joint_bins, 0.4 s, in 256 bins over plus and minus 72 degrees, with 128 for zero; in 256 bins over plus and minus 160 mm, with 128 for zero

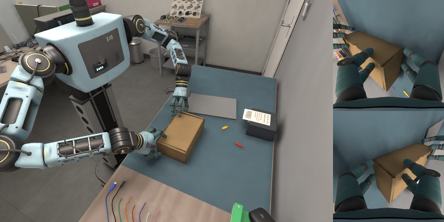R joints 42 58 -70 115 81 -43 -49, 412 -79 856, 14 66 -74, -10 75 65, 60, tips 19 -38 131, 19 38 131, -19 38 131, -19 -38 131. L joints 10 63 -39 124 70 -46 -42, 394 126 856, 26 -62 -74, -4 76 -65, 60, tips 19 38 131, 19 -38 131, -19 -39 131, -19 38 131. Torso joints 713. Base. Camera 727 -430 1467, -44 60 -67, 83 55 -6

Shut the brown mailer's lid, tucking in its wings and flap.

130 130 130 131 130 125 130 153 128 123 128 128 132 128 128 133 127 128 123 128 129 134 132 133 134 127 129 135 128 128 128 128 128 128 128 129 128 128 128 128 128 128 128 128
